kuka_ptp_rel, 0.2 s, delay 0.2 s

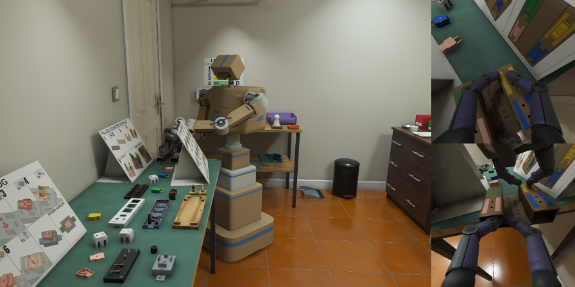R joints 12 1 -30 91 -13 -22 109, 504 21 17, 74 63 -25, 60 -78 -19, 0, tips 0 -6 145, 0 7 145. L joints 59 -14 -59 52 13 -79 149, 615 38 48, 68 20 -70, 28 -96 0, 10, tips 0 14 146, 0 -13 146. Torso joints 415. Base. Camera 1580 1735 587, -61 -75 -24, -78 63 0

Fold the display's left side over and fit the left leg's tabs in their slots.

R: PTP_REL {A1 -0.02, A2 0.10, A3 0.09, A4 0.04, A5 -0.12, A6 0.04, A7 0.08}
R: GRIP(0.3)
L: GRIP(11.5)
